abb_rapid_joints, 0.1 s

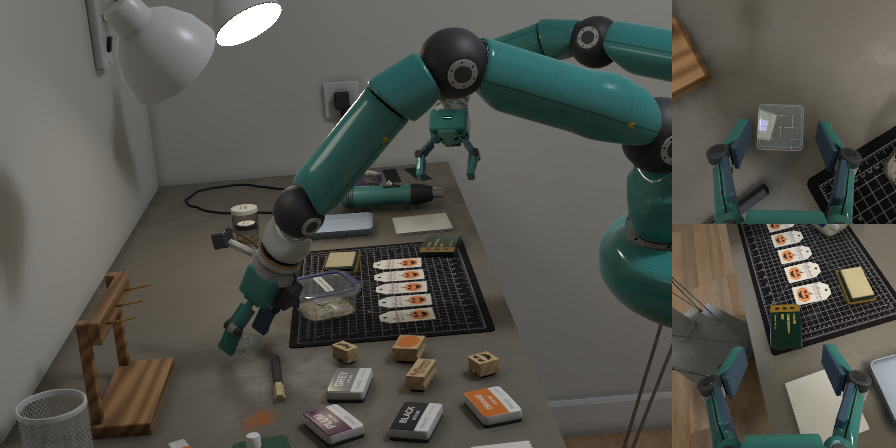R joints -11 75 37 24 86 69, 574 69 868, -36 62 -70, 86 51 0, 81. L joints 54 42 79 26 21 112, 480 652 774, 50 12 -86, 23 -97 -1, 71. Torso joints 496. Camera -741 1601 1383, 70 -66 -28, -70 -71 -9
T_ROB_R: MoveAbsJ [-11.4,75.3,37.5,24.1,86.1,69.4], vmax, fine, tool0;
T_ROB_R: g_MoveTo 81.1;
T_ROB_L: MoveAbsJ [53.8,42.1,79.1,26.5,21.4,112.3], vmax, fine, tool0;
T_ROB_L: g_MoveTo 71.0;
Set_torso [495.9];

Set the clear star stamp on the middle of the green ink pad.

T_ROB_L: MoveAbsJ [53.8,42.1,79.3,26.5,21.3,112.2], vmax, fine, tool0;
T_ROB_L: g_MoveTo 44.1;
